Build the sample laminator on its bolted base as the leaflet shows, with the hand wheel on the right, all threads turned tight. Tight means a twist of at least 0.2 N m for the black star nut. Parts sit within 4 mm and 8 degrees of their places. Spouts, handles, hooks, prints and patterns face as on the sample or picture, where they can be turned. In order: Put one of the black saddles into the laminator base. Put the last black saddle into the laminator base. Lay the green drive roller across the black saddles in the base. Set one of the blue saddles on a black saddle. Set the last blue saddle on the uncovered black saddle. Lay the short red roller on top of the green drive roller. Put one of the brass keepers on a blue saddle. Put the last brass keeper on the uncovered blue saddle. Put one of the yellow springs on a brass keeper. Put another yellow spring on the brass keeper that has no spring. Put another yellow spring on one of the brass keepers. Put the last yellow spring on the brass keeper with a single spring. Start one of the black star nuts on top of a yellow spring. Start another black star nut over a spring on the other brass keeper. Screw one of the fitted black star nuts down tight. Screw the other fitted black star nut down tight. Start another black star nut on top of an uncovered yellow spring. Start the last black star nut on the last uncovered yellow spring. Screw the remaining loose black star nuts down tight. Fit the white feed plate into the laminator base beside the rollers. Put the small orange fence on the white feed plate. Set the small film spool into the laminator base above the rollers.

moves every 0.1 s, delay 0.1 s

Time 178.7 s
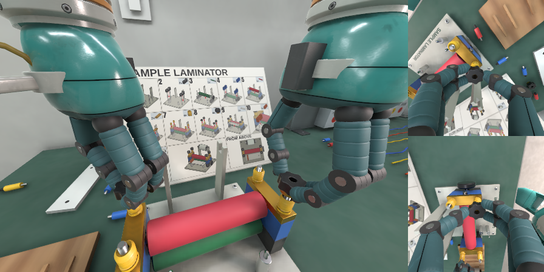C526 R530534281499600499530499404019t500481645i512516646m488518646e594438272 L478535279500600502412499547019t500519645i512483646m488482647e404485276 E500526

R500497500 L500502501500545500500
R500496500 L501502501500553501500
L501502500500556501500
L501502500500556500500
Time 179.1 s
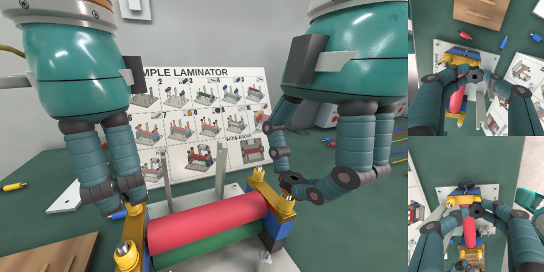C526 R530533280499600499530499404019t500481645i512516646m488518646e594438271 L479535279501600501462499593019t500519645i512483646m488482647e403484276 E500526

L501502500500557500500
L501502499500557500500e501494502
L501502499500557501500
L501502499500557501500
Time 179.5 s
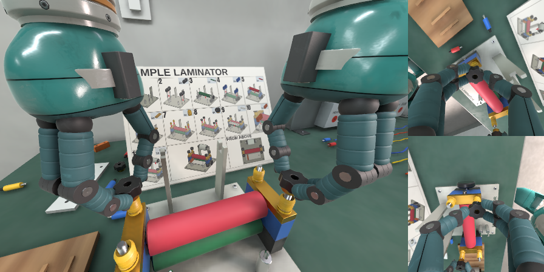C526 R530533280499600499530499404019t500481645i512516646m488518646e594438271 L479534279501600500543500590019t500519645i512483646m488482646e403482277 E500526

L501502498500557500500
L501502498500557500500
L500502498500557500500
L500502498500557500500
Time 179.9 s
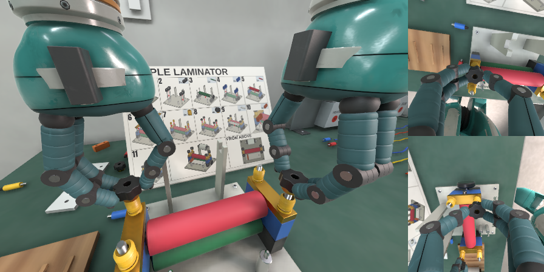C526 R530533280499600499530499404019t500481645i512516646m488518646e594438271 L479534279500600499596500528019t500519645i512483646m488482646e404481277 E500526

L500502498500557500500
R500500500 L499502498500557500500
L499502498500557500500
L499502498500557500500
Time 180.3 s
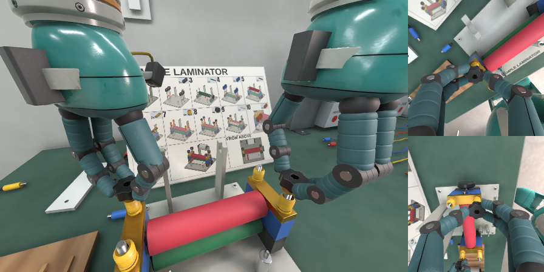C526 R530533280499600499530499404019t500481645i512516646m488518646e594438271 L479534279499600500585500447019t500519645i512483646m488482647e405480278 E500526

L499502498500557500500i500514495m500517493
L498502498500556500500
L498502499500557501500
L498502499500557501500
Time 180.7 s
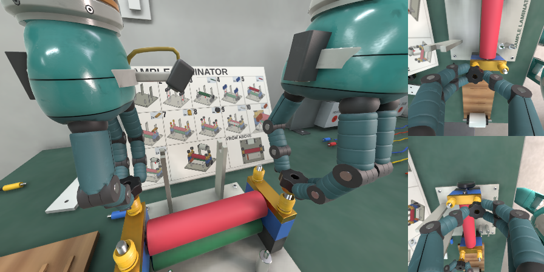C526 R530533280499600499530499404019t500481645i512516646m488518646e594438271 L479534279499600501517501402019t500519645i512482646m488482646e405479278 E500526

L498502499500557500500
L498502500500557500500e498495499
Re498497499 L498502500500557501500
L499502500500555501500
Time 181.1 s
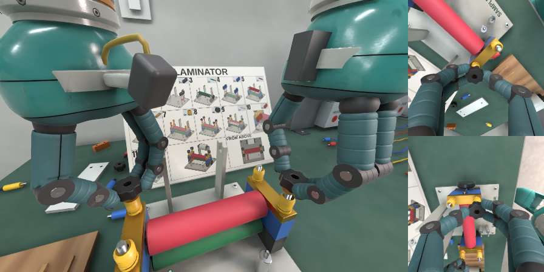C526 R530533280499600499530499404019t500481645i512516646m488518646e594438271 L479534279499600502438501422019t500518645i512482646m488482646e404478278 E500526

L499502501500550500500
L499502501499542500500t500485494i500511496m500513495
L499501500500526501500t500495499i500504499m500505499
L499501500500510501500t500501500i500499500m500499500
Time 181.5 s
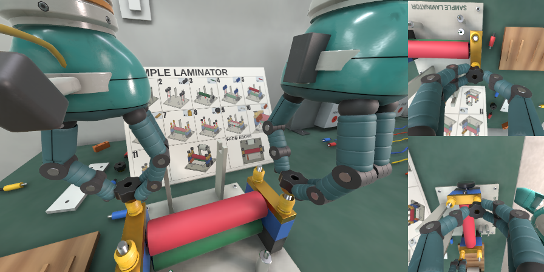C526 R530533280499600499530499404019t500481645i512516646m488518646e594437271 L478535279500600502403500478020t500519645i512482646m488482646e404477277 E500526

Lt500502500i500498500m500498500
Lt500503500i500497500m500497500
Lt500504500i500496500m500496500
Lt500505500i500495500m500495500
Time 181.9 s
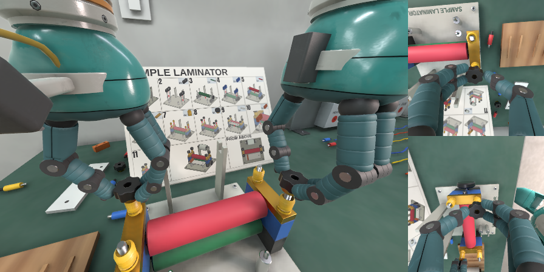C526 R530533280499600499530499404019t500481645i512516646m488518646e594437271 L478535279499600502402500482025t500521645i512479646m488479646e404477277 E500526

L500501500i500495500m500495500
Li500497500m500498500
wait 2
L500501500
hold
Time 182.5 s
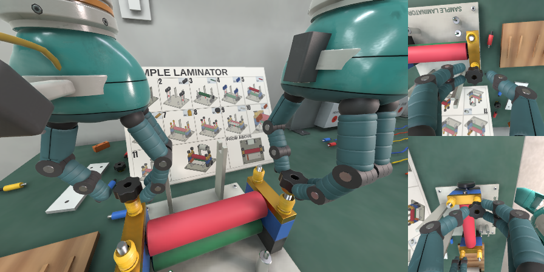C526 R530533280499600499530499404019t500481645i512516646m488518646e594437271 L478535279499600502402499482034t500526645i512475646m488475647e404477277 E500526

hold
hold
R500501500499500500500 L501499500500485500500
R499503500 L501499499500468500500
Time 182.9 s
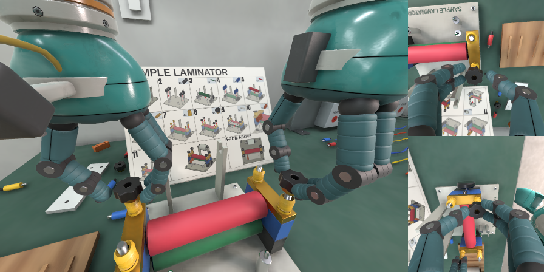C526 R530533280499600499530499404019t500481645i512516646m488518646e594437271 L478535279499600502402499479034t500526645i512475646m488475647e404477277 E500526

R499505500499500501500 L501499499500455500500
R499506499 L501499500500447499500
R500505500 L501499500500443500500
R500505500 L501499500500442500500
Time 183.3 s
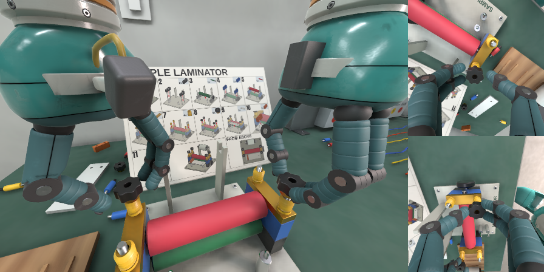C526 R529534280498600498530499405019t500481645i512516646m488518646e594438272 L479535279499600502439500421034t500526645i512475646m488475647e404478278 E500526

L501499501500442500500
L501499502500443500500e501499501
L500499501500443500500
L500499501500442500500
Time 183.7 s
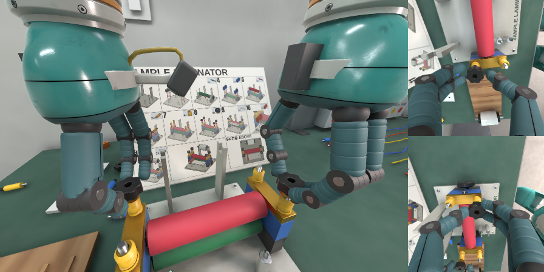C526 R529535280498600498530498405019t500481645i512516646m488518646e594439272 L479534279498600500520501402034t500526645i512475646m488475647e405479278 E500526

L500500501500442500500
L500500501500442500500
L500500500500443500500
L500500500501443500500e499499500
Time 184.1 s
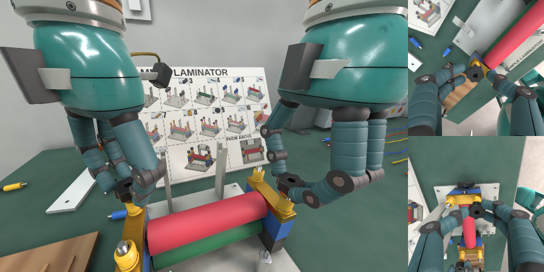C526 R529535280498600498530498405019t500481645i512516646m488518646e594439272 L479534279499600499588501452034t500526645i512475646m488475647e405480278 E500526

L500500501501442500500
L500499501500442500500
Rt500520491i500487496m500484494 L500499501500442500500
L500500501500443500500
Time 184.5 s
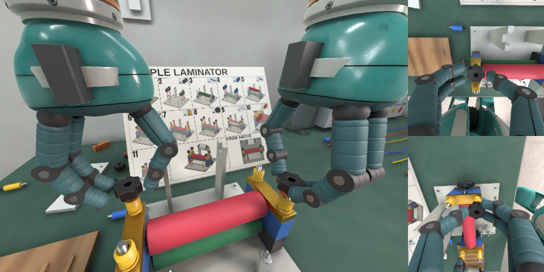C526 R529534280498600498530498405019t500481645i512516646m488518646e594438272 L479534279500600499594501535034t500526645i512475646m488475647e404480278 E500526

L500500500500443500500
L500500500500442500500e499499499
R501505499 L500500500500442500500
L500500500500442500500
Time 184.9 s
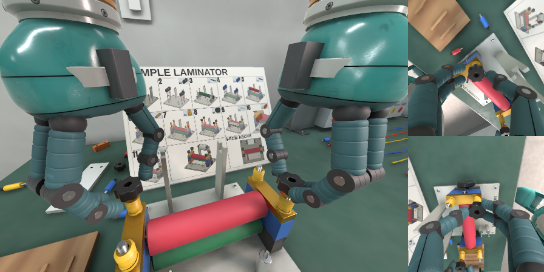C526 R529534280498600498530498405019t500481644i512516646m488518646e594438272 L479534279500600500534500594034t500526645i512475646m488475647e404481277 E500526

L500501500499443500500
L500500500500444500500
L500500500500449500500
L500500500500458500500t500497500i500503500m500504500e500499500
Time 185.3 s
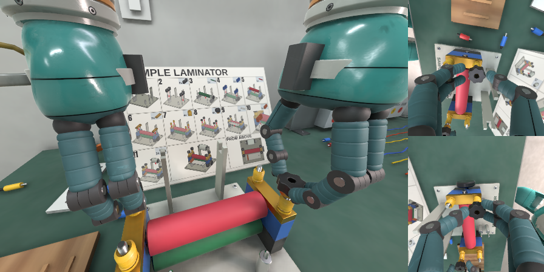C526 R529535280498600498530498405019t500481644i512516646m488518646e594438272 L479534279500600501453499588034t500526645i512475646m488475647e404482277 E500526

L500500501500474500500t500496500m500505500
L500499501500490500500i500504500
L500500500500498500500t500499500i500504500m500505500
Lt500501500m500505500
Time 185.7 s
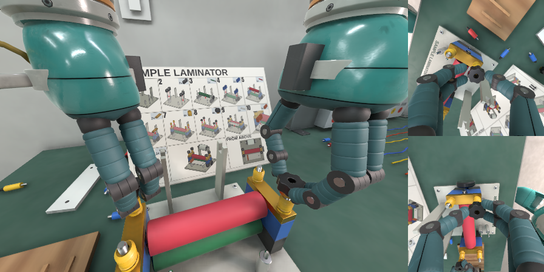C526 R529535280498600498530499405019t500481644i512516646m488518646e594438272 L479534279500600501427499569028t500523645i512478646m488479646e404482277 E500526

Li500504501m500505500
Li500504501m500505500
R501504500 L500500501500503500500m500499500
R501502500 L500500501500515500500i500505500m500499500
R501499499 L500500501500530500500i500506499
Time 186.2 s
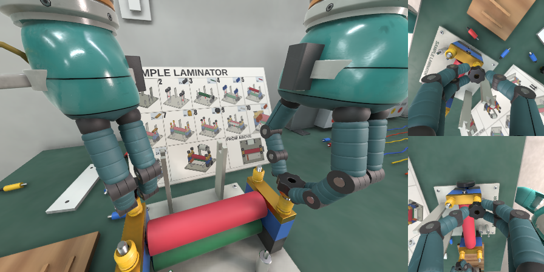C526 R529535280498600498530498405019t500481644i512516646m488518646e594439272 L479534279500600501429499570025t500525645i512482647m488483647e404482277 E500526

R500498499 L500500500500545500500
R500497500 L500500500500553500500t500493498i500506498m500506498
L500500501500557500500t500487496i500510496m500511496
L500500501500558500500t500482494i500514494m500515495
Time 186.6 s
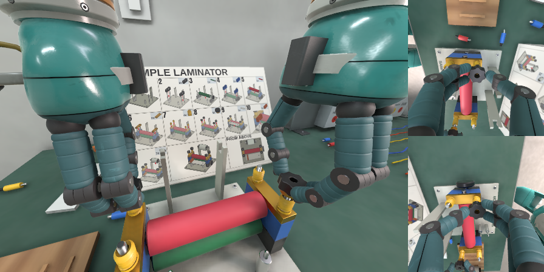C526 R529533280498600498530498405019t500481644i512517646m488519646e594438271 L479534279501600500481500598024t500524645i512484647m488482647e404482277 E500526

L500500500500558500500t500481493i500517493m500514495
L500500500500557500500t500481492i500517492m500515494
L500500500500557500500m500514494
L501500500500558499500
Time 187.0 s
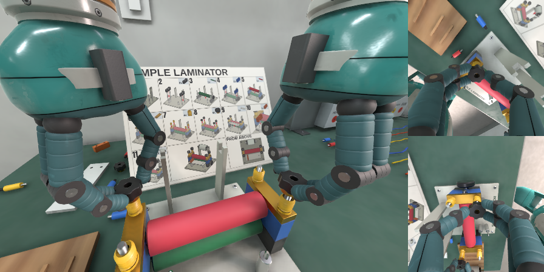C526 R529533280498600498530498405019t500481644i512517646m488519646e594438271 L479534279500600499562500578020t500522645i512485647m488485646e404481277 E500526

L501500500500558499500i500517493
L501500500500558500500
L501500500501558500500
Ri500485495 L501500500500558500500e501495501
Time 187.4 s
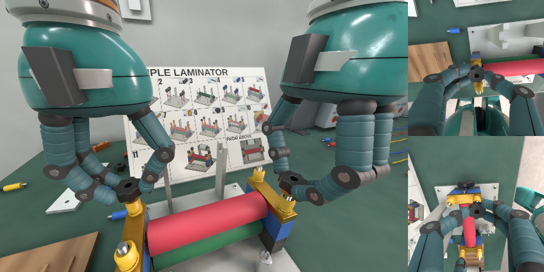C526 R529533280498600498530498405019t500481644i512517646m488519646e594438271 L479534279499600499600501504019t500521644i512485646m488485646e404481277 E500526

L501500499500558500500
L501500499500558499500
L501500499500558499500
L501500499500558500500
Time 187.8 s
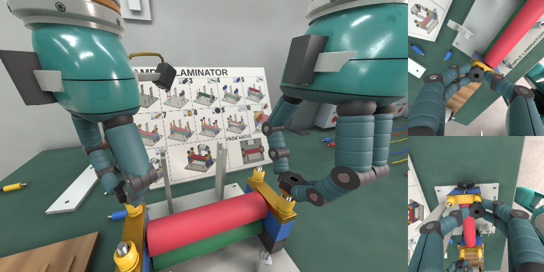C526 R529533280498600498530498405019t500481644i512517647m488519646e594438271 L479535279499600500568501426019t500521644i512484647m488484646e405479277 E500526

L501500499500558500500
L501500499500558500500
L501500498500558500500
L500500498500557500500
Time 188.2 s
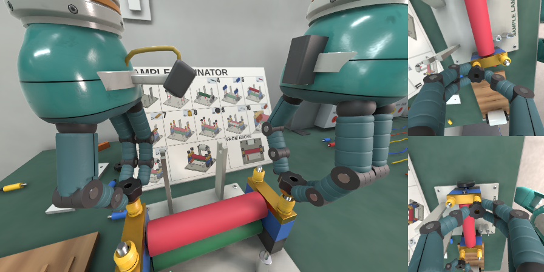C526 R529534280498600498530498405019t500481644i512517647m488519646e594438271 L479535279498600501488501401020t500521644i512485647m488484646e405479278 E500526

L500500499499557500500
L500500499500557500500
L500500499500552500500
L500500499500543501500t500487495i500513495m500511496
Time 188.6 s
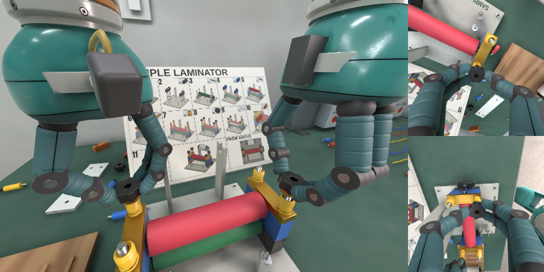C526 R529534280498600498530498405019t500481644i512517647m488519646e594438271 L479535279499600502417501444020t500521644i512485647m488485646e404478277 E500526

L500500499500525501500t500495499i500505499m500504499
L500500499500510500500t500501500i500499500m500499500
Lt500502500i500498500m500498500
Lt500503500i500497500m500497500
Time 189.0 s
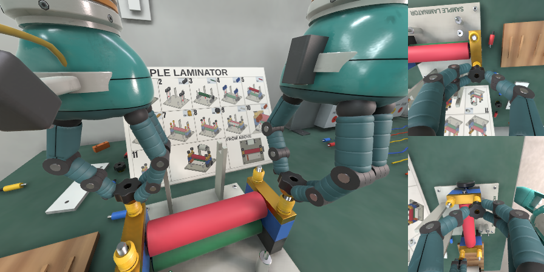C526 R529534280498600498530498405019t500481644i512517647m488519646e594438271 L479535279500600502402500482022t500523645i512484647m488484646e404478277 E500526

Lt500504500i500496500m500496500
hold
Lt500500499
R500501500499500500500 L500500500500489500500t500499500i500495500m500496500
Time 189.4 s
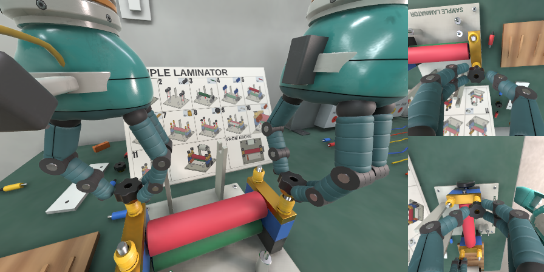C526 R529534280498600498530498405019t500481644i512517647m488519646e594438271 L479535279500600502402500483029t500526645i512480647m488480646e404478277 E500526

R500502500 L500500500500474500500m500496500
R500504500499500500500 L500500500500460500500t500500501e500498501
R499505500 L499499500500451500500
R500505499499500500500 L499499500500446500500
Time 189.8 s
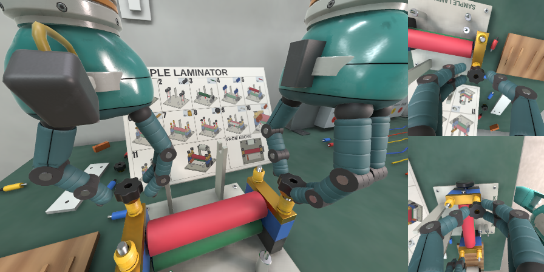C526 R529534280498600497530497405019t500481644i512517647m488519646e594439272 L479535279499600502413500450033t500526645i512476647m488476646e405478278 E500526

R500506500 L500500500500444500500m500499500
R501506500 L500501501500444500500
L500500501500444500500
L500499500500445500500
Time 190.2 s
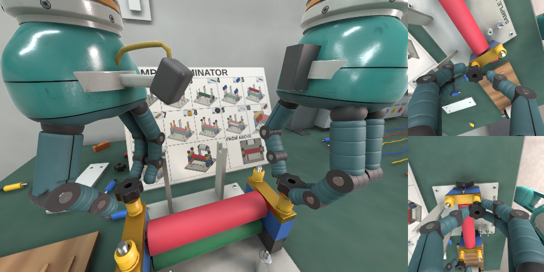C526 R529535280498600496530497405019t500482644i512516646m488519646e594439272 L479535279498600501478501403034t500526645i512475647m488475646e405479278 E500526

L500499500500445500500e500499501
L500500501500444500500
L500500501500444500500
L501499501501444500500
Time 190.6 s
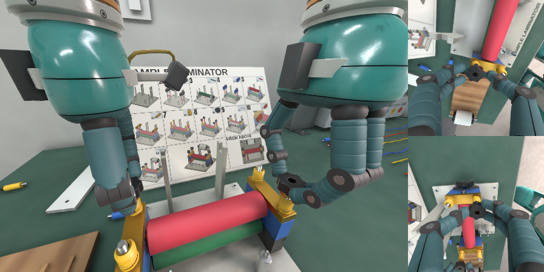C526 R529534280498600496530496405019t500482644i512516646m488519646e594439272 L479534279498600500557501418034t500526645i512475647m488475646e405479278 E500526

L500500501501444500500
L500500500500444500500
L500500500500444500500e499499499
L500499501500445500500
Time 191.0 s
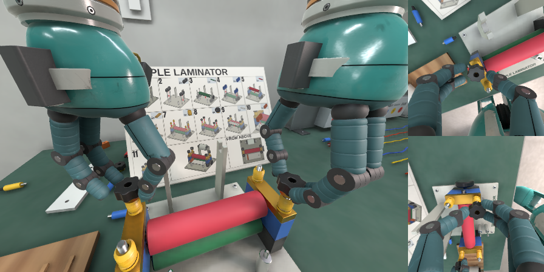C526 R529534280498600496530497405019t500482644i512516646m488519646e594439272 L479534279499600499599501487034t500526645i512475647m488475646e405480278 E500526

Rt500519493i500485494m500483494 L500499501500445500500
L500500501500444500500
L500500501500444500500
L500500500500444500500
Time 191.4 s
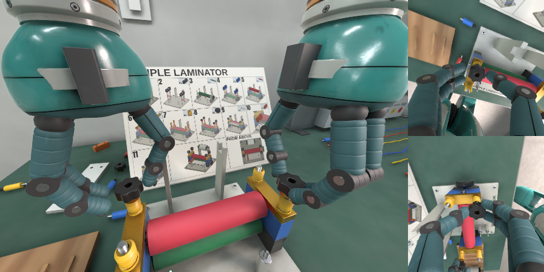C526 R529535280498600496530497405019t500481644i512516646m488519646e594439272 L479534279500600499576501565034t500526645i512475647m488475646e404481277 E500526

L500500500500444500500e499500500
L501500500500445500500
L500500500500445500500
L500500500500444500500
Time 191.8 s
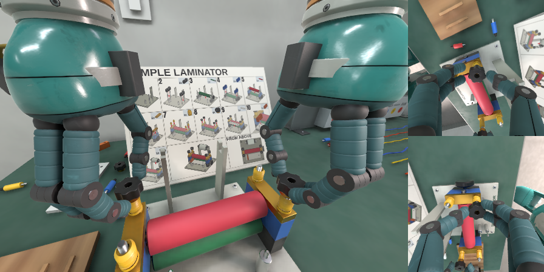C526 R529534280498600496530497405019t500481645i512516646m488519646e594439272 L479534279501600500503500600034t500526645i512475647m488475646e404481277 E500526

L500500501500444500500
L501500501500449500500
L501500501500456500500t500499500i500503499m500501500e500499500
L500500500500470500500t500495500i500506499m500504500
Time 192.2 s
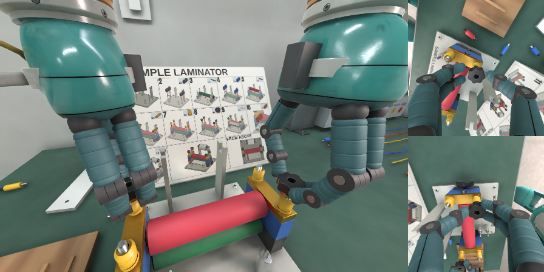C526 R529534280498600496530497405019t500481645i512516646m488519646e594439272 L479534279500600501430499571034t500526645i512475647m488475646e404483277 E500526

L500500500500487500500i500506500
Lt500495500m500504500
Lt500501500i500504500m500504500
L501500501500500500500t500501500i500505500m500504500
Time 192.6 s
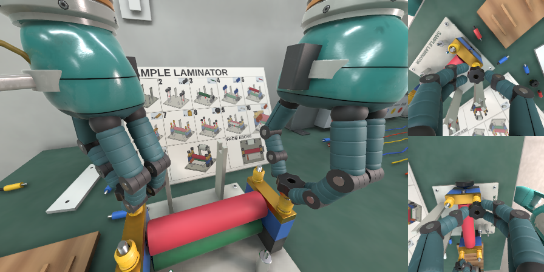C526 R529535280498600496530497405019t500481645i512516646m488519646e594439272 L479534279500600501413499550026t500522646i512480647m488478646e404483277 E500526

Li500505500m500504500
Li500505500m500505500
Li500501500m500505500
Lt500494498i500504498m500503499
Lt500485495i500510496m500509497
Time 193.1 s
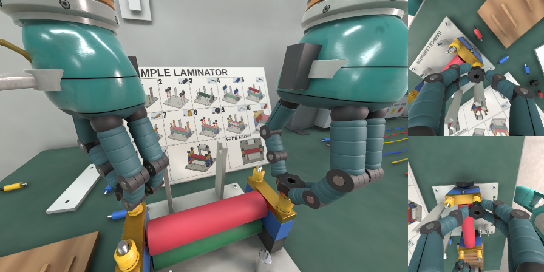C526 R529535280498600496530497405019t500481645i512516646m488518646e594439272 L479534279500600501413499550023t500524646i512484647m488482647e404483277 E500526

Lt500481493i500514494m500512495
Lt500485495i500511496m500511496
L500500501t500485494i500512495m500512495
Li500513495
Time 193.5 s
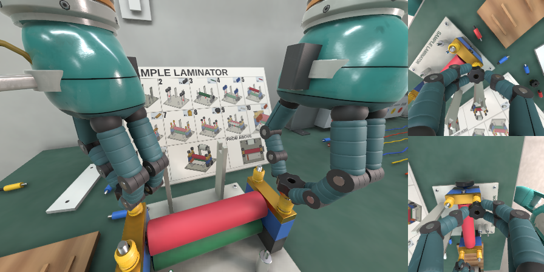C526 R529535280498600496530497405019t500481645i512516646m488518646e594439272 L479534279500600501413499550020t500521645i512485646m488483646e404483277 E500526

R501504500 L500500501500504500500t500484494m500513495
R501501500 L500500501500518500500
R501499499 L500500501500533500500t500483494i500514495
R501498499 L500500501500545500500t500482493i500515494m500515494
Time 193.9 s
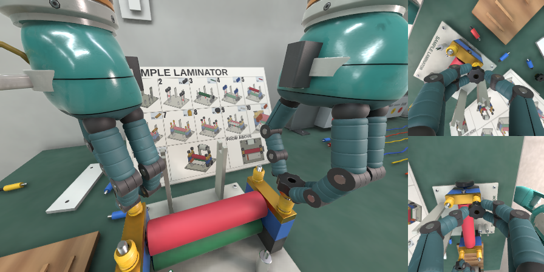C526 R529534280498600496530496405019t500481645i512516646m488518646e594439272 L479534279500600501424499565020t500521645i512486646m488483646e404483277 E500526

R500497500t500520491i500487495m500484494 L500500501500552500500t500480492i500516494m500516494
Rt500514494i500491497m500488496 L501500501500555500500
L501500501500556500500
L501500500500556500500
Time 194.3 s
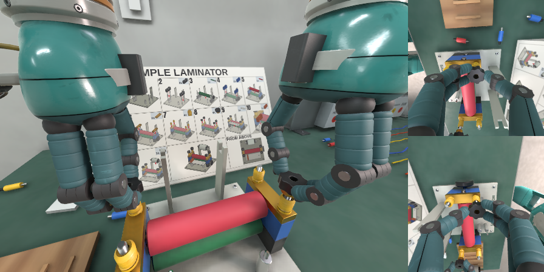C526 R529533280498600496530496405020t500481645i512516646m488518646e595439271 L478534279500600500491500600019t500521645i512486646m488483646e404482277 E500526

L501500500500556500500
L501500499500556500500
L501500499500556500500
L501500499500556500500
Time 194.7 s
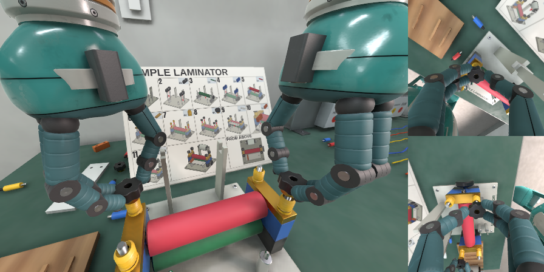C526 R529533280498600496530496405020t500481645i512516646m488519646e594439271 L478534279500600500568500574019t500521645i512486646m488483646e404481277 E500526

L501500499500556500500
L501500498500556500500
L501500498500555500500
L500500498500556500500
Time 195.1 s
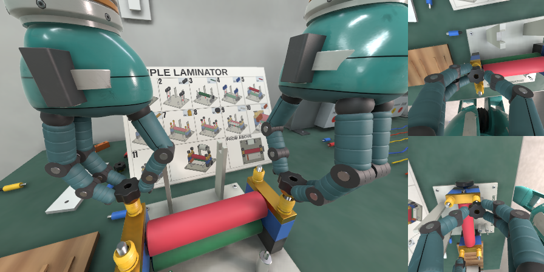C526 R529533280498600496530496405020t500481645i512516646m488519646e594439271 L479534279499600500600501499019t500521645i512486646m488483646e404481277 E500526

L500500498499556500500e500495501
L500500498499556500500
L499500498500556500500
L499500498500556500500
